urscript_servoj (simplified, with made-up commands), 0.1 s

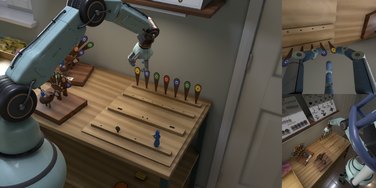R joints 15 46 72 30 49 -91, 667 -88 211, 29 30 -91, 48 78 41, 43, tips 0 -29 146, 26 14 146, -26 15 146. Torso joints 314. Base. Camera -496 -694 919, 74 38 -56, 47 -88 3
servoj([0.2666, 0.7999, 1.2540, 0.5320, 0.8583, -1.5854])
rq_move(178)
set_thumb([0.000, -0.029, 0.146])
set_index([0.026, 0.014, 0.146])
set_middle([-0.026, 0.015, 0.146])
set_torso([0.314])
set_base([0.000, 0.000, 0.0000])

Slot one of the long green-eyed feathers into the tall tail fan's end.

servoj([0.2707, 0.9103, 1.0434, 0.4525, 0.8831, -1.5393])
rq_move(177)
set_thumb([0.000, -0.029, 0.147])
